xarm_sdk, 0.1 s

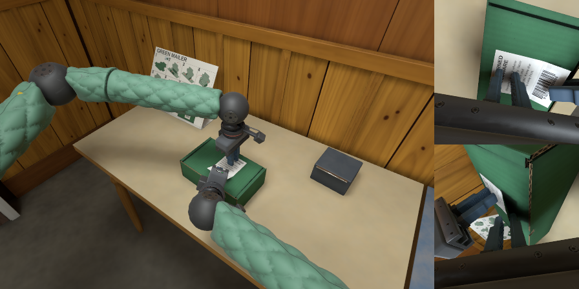R 754 -40 102, 79 44 -43, -49 4 -87, 12. L 835 -40 94, 3 -1 -100, -100 7 -3, 16. Base. Camera 360 -347 697, 57 45 -69, 60 -80 -2
right.set_servo_cartesian([754.3, -39.8, 102.4, -116.3, 14.4, -67.6])
right.set_gripper_position(95)
left.set_servo_cartesian([835.1, -40.5, 93.8, -178.4, -0.2, -94.3])
left.set_gripper_position(125)
base.move(0.0, 0.0, 0.0)

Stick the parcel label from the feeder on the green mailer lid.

right.set_servo_cartesian([753.4, -39.7, 107.5, -116.4, 14.3, -67.5])
right.set_gripper_position(152)
left.set_servo_cartesian([835.4, -40.2, 87.7, -178.4, -0.2, -94.2])
left.set_gripper_position(126)
